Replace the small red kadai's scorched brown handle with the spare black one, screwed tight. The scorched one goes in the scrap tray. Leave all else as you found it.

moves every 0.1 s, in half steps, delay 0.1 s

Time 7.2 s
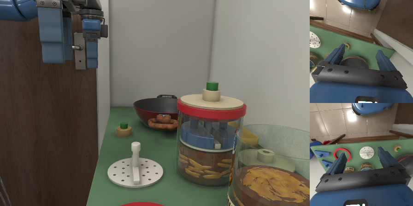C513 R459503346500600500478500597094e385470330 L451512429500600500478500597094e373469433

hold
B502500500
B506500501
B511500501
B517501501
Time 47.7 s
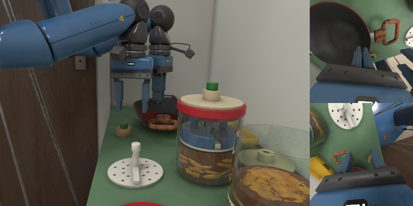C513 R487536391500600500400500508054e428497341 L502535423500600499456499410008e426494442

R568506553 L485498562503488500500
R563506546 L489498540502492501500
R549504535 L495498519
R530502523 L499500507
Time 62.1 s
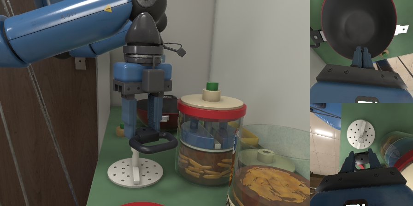C513 R493537355500600499589500546040e416496341 L498534438500600500465500406008e422496446

R487500586503536500500
R488500581501536498500
R496502578500534500500
R508508575502534501500
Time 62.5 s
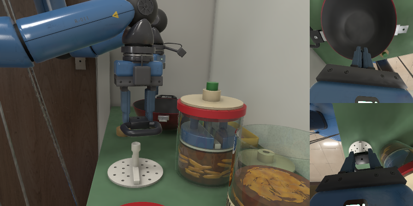C513 R490537371500600499597500524040e419496338 L498534438500600500465500406008e422496446

R532522573503534500500
R554532574503530500500
R562534571500526500500
R558532563500522500500
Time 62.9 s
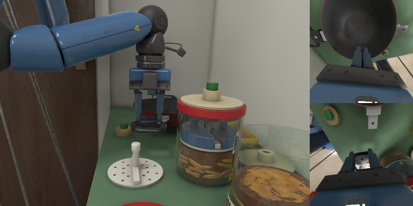C513 R499543389500600499600500498040e434497345 L498534438500600500465500406008e421496446

R540520549501514498500
R519506535
R505500519
R501500508
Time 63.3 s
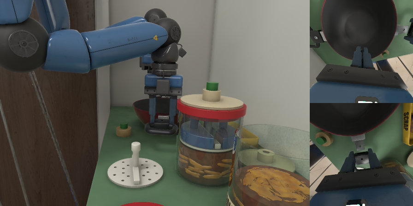C513 R505546397500600500600500491040e441497351 L498534438500600500465500406008e421496446

hold
hold
hold
hold
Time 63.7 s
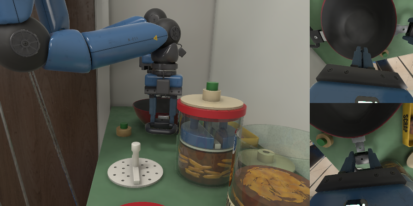C513 R505546398500600500600500492040e441497351 L498534438500600500465500406008e421496446

hold
hold
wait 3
R500502503497502500500
R501502506496502502500
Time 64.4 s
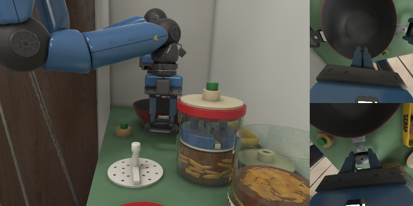C513 R505547398500600499600500491040e441497351 L498534438500600500465500406008e422496446

R501500511497500500500
R502498514
R502498520
R502500524
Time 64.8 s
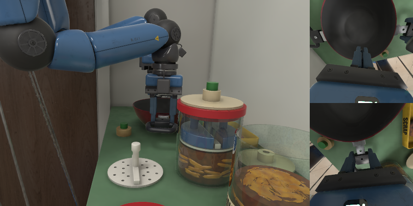C513 R506547401500600498600500491040e443496353 L498534438500600500465500406008e422496446

R502500524
R501500521
R502500514
hold
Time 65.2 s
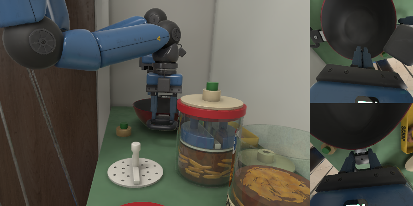C513 R506547405500600498600500491040e445496355 L498534438500600500465500406008e421496446

hold
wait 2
R499500502
R500502503499500502512
hold
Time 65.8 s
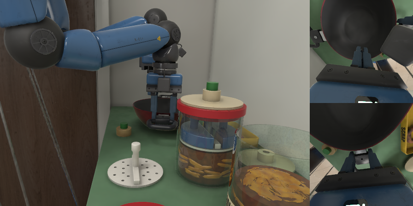C513 R506547406499600497600500491040e446495356 L498534438500600500465500406008e421496446

hold
hold
R500496500
R500478500
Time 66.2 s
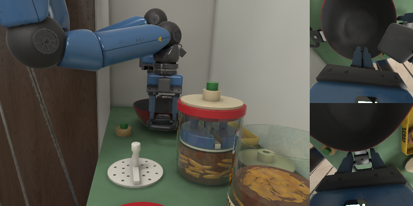C513 R506547406499600497600501491052e446495356 L498534438500600500465500406008e421496446

R498460499501500498540
R496456492509506495540
R491462483519510492528
R487476477526514490500
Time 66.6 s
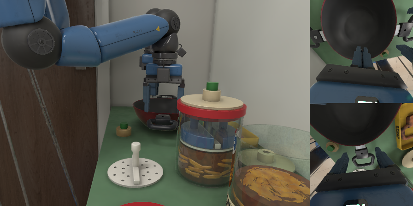C513 R506539405502600502599498488088e445496355 L498534438500600500465500406008e421496446

R486488476529516489500 L501498496
R486494476531516489500 L503500482500502500500
R486494476530516488500 L506500466500506500500
R487492475529516489500 L512500446500510500500
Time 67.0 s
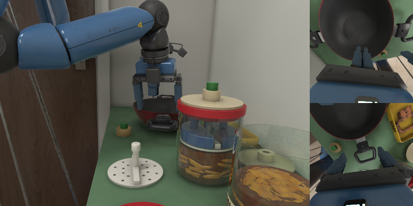C513 R502536399513596526596494474094e428497342 L499534434500600500463500407008e423495445

R487490475529516489500 L516502427498514499500
R487490475530516488500 L519504413498516499500
R487492475530516488500 L519502411500516500500
R487490475530518488500 L519500416500516500500
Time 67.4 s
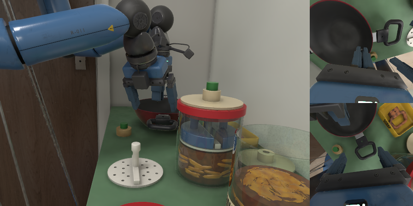C513 R499534393526586545592493461094e412495335 L503535416500600500453500412008e429494440

R487490475530516488500 L518504425498514499500
R487490475531516489500 L511510450498508499500
R488488473530516488500 L504514475500504500500
R487488475527516488500 L502512491
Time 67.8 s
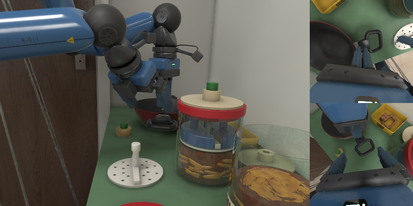C513 R496531387539571559585496448094e395489336 L506537405500600500447500415008e433492435

R488490476526514490500
R492494481521512493500 L500500500
R495496486514508495500 L500500500
R498498493507504498500
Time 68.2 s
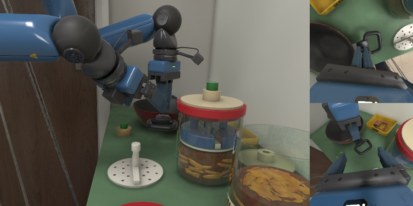C513 R494530383548559565580500441094e388486341 L506538404500600500447500415008e433492435

hold
hold
hold
hold
L500506497
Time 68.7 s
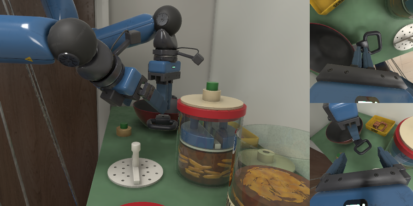C513 R494530382549558565580500440094e386485343 L506538404500600500447500415008e433492435

L501512493500502500500
L501512496
L501510498
L500510500
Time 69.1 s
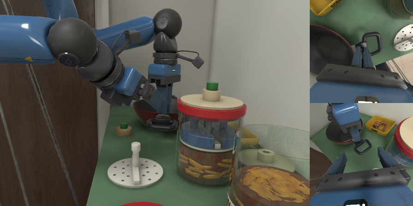C513 R495530382549558565580500440094e386485343 L506541404500600500446500416008e433491435

L500510500
L499510502
L499508502
hold
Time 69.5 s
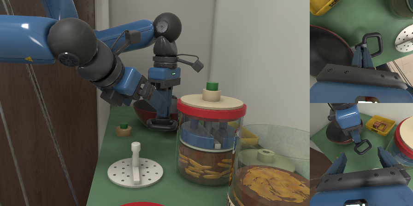C513 R494530382549558565580500440094e386485343 L506542404500600500446500416008e433492435

L498502499
hold
L500500500
hold
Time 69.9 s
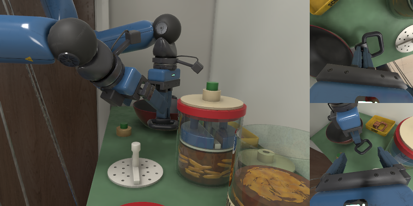C513 R495530382549558565580500440094e386485343 L506543404500600500446500416008e433492435

hold
hold
L500498500500526500500
L500498500500554500500
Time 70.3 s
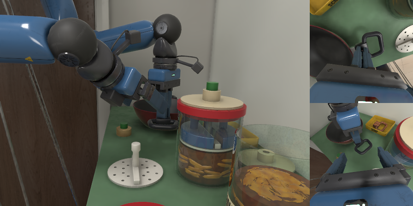C513 R495530382549558565580500440094e386485343 L506543404500600500444500417008e433492435

L500498500500578500500
L500498500500594500500
L500498500500602500500
L500498500500604500500
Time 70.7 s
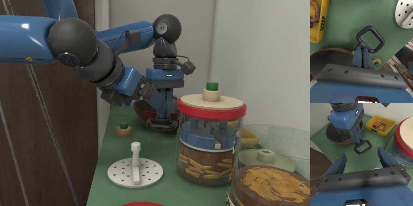C513 R495530382549558565580500440094e386485343 L506543404500600500403500476008e433492435

L500498500500602500500
L498498499500602500500
L498498499500604500500
L501498498500604500500
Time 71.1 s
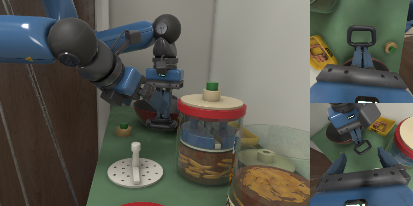C513 R495530382549558565580500440094e386485343 L506543404500600500414500551008e433492435

L501498498500602500500
L500498500500602500500
L498498499500604500500
L498498499500604500500
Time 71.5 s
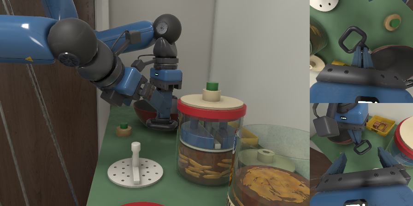C513 R495530382549558565580500440094e386485343 L506543403500600500466500594008e433492435

L500498500500604500500
L500498500500602500500
L500500500500602500500
L499500502500604500500
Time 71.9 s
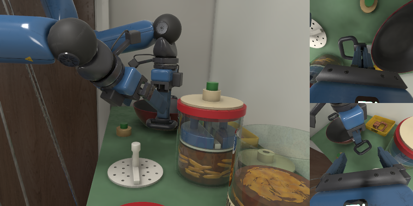C513 R494530382549558565580500440094e386485343 L506543403500600500542500591008e433492435

L499500502500604500500
L499500502500602500500
L500500500500602500500
L500500500500604500500
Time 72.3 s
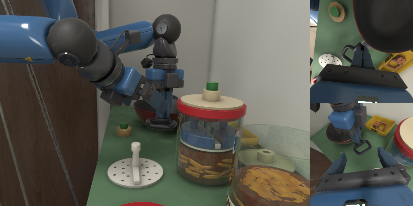C513 R494530382549558565580500440094e386485343 L506543403500600500594500535008e433492435

L500500500500604500500
L500500500500604500500
L500500500500604500500
L500500500500604500500
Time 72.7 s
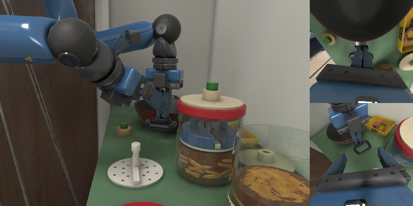C513 R494530382549558565580500440094e386485343 L506543404500600500591500458008e433492435

L500500500500604500500
L502500501500604500500
L502500501500604500500
L500500500500600500500
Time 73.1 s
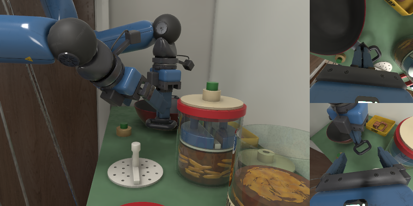C513 R494530382549558565580500440094e386485343 L506543404500600500524500403008e433492435

L500500500500586500500
L500500500500566500506
L500500500500536500500
hold
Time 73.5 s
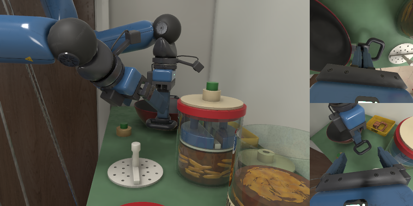C513 R494530382549558565580500440094e386485343 L506543404500600500477500403008e433492435

L500500500500502500500
hold
hold
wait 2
L500498500500472500500
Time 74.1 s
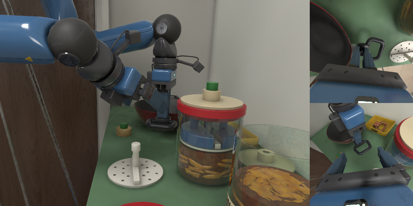C513 R494530382549558565580500440094e386485343 L506543404500600500475500403014e433492435

L500498500500442500500
L500498500500418500500
L500498500500400500500
L500498500500392500500
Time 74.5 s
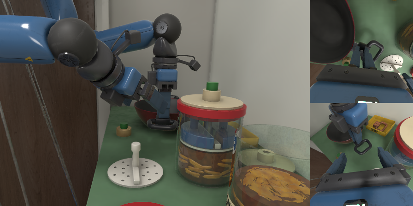C513 R494530382549558565580500440094e386485343 L506543404500600500523500403014e433492435

L500498500500392500500
L500498500500392500500
L500500500500392500500
L500500500500392500500
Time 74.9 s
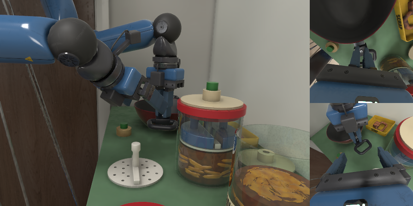C513 R494530382549558565580500440094e386485343 L506543404500600500592500460014e433492435

L500500500500392500500
L500500500500392500500
L500500500500392500500
L498500499500392500500
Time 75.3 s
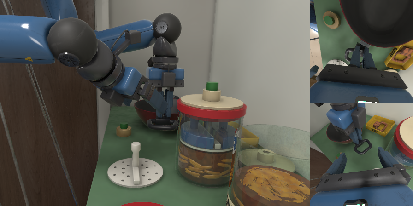C513 R494530382549558565580500440094e386485343 L506543404500600500591500540014e433492435

L498500499500392500500
L500498500500392500500
L500498500500392500500
L500500500500392500500
